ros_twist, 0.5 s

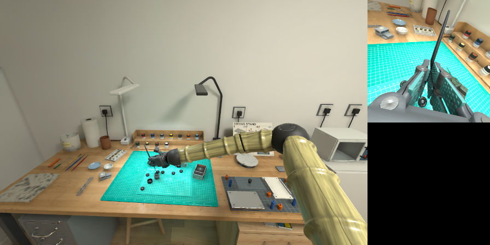R 895 57 89, 64 57 -51, 67 -74 1, 7. Base. Camera 142 -16 646, 91 -15 -38, -16 -99 0

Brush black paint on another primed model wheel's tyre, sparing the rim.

twist: {linear: {x: -0.001, y: 0.000, z: -0.006}, angular: {x: 0.00, y: 0.00, z: 0.00}}
gripper: {position: 0.000}
cmd_vel: {linear: {x: 0.000, y: 0.000}, angular: {z: 0.000}}
